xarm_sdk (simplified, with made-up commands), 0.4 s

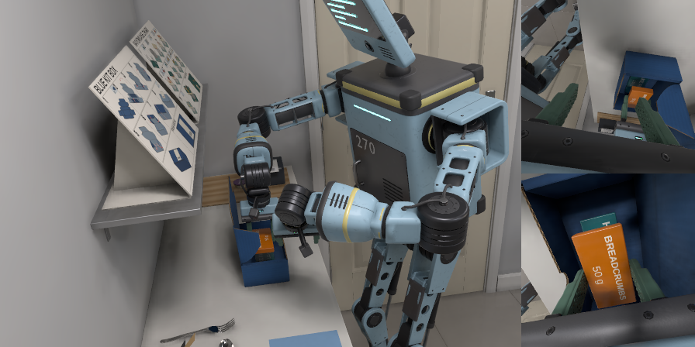R 448 -73 955, 3 -1 -100, 94 -34 4, 57. L 425 128 1052, -25 -50 -83, 89 -45 0, 80. Base. Camera 881 1090 1759, -33 -84 -43, -91 41 -11
right.set_servo_cartesian([447.5, -73.2, 955.1, 177.9, -0.1, 70.0])
right.set_gripper_position(438)
left.set_servo_cartesian([425.2, 127.7, 1051.6, 179.8, 34.2, 63.1])
left.set_gripper_position(618)
base.move(0.0, 0.0, 0.0)

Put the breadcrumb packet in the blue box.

right.set_servo_cartesian([448.2, -72.7, 908.7, 177.7, -0.4, 70.0])
right.set_gripper_position(400)
left.set_servo_cartesian([425.0, 127.2, 1051.8, 179.7, 34.2, 63.0])
base.move(-0.1, -0.1, 0.0)
